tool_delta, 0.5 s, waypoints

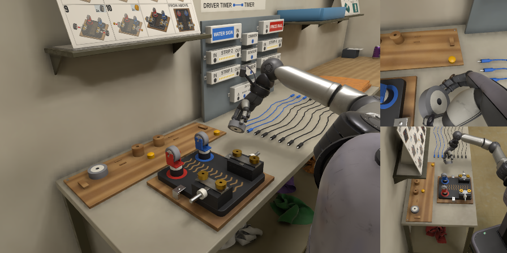R 139 336 767, -42 68 -60, -23 56 80, 48, tips 12 7 105, 20 67 105, 5 68 105, -9 35 47. Base. Camera 426, -2 40 92, 100 5 0

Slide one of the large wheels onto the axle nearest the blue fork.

R414431555559563525485t502525496i499487498m500488497r500500500 B500500500
